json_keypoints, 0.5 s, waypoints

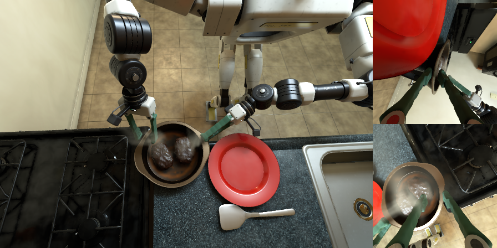R 575 -566 80, 40 4 -92, -30 -94 -17, 44. L 577 -349 47, 46 -82 -34, 17 -30 94, 17. Camera 780 -463 673, -38 6 -92, 6 100 4
{"right": {"points": [527.0, -570.6, 190.0, 584.6, -536.1, 85.5, 565.3, -595.6, 74.6]}, "left": {"points": [522.2, -251.0, 88.4, 580.0, -355.1, 64.6, 573.8, -343.8, 29.6]}}

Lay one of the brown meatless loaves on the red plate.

{"right": {"points": [535.2, -562.7, 197.3, 580.4, -510.8, 94.0, 584.4, -573.4, 83.8]}, "left": {"points": [522.2, -250.9, 87.7, 578.6, -352.6, 56.4, 575.1, -346.7, 37.2]}}
